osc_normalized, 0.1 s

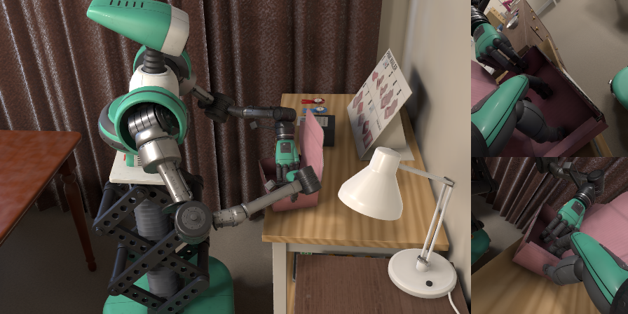R 442 -180 848, 0 24 -97, -5 97 24, 4, tips 15 44 123, 23 62 124, 6 64 124, -10 43 57, -22 42 51. L 425 -35 817, 0 -1 -100, 7 100 -1, 64, tips 16 -5 124, 23 -84 125, 6 -84 124, -10 -41 64, -21 -40 58. Base. Camera 261 -1467 1798, 1 85 -52, 100 -4 -5

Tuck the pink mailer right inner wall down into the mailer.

[-0.005, 0.001, -0.020, -0.119, -0.003, 0.001, 1.00, -0.006, -0.026, 0.013, 0.002, 0.012, 0.006, 0.000, 0.012, 0.007, 0.000, 0.000, 0.000, 0.000, 0.000, 0.000, 0.000, 0.001, 0.003, 0.000, 0.000, 0.000, -0.29, 0.000, 0.000, 0.000, 0.000, 0.000, 0.000, 0.000, 0.000, 0.000, 0.000, 0.000, 0.000, 0.000, 0.000, 0.000, 0.000, 0.000, 0.000]
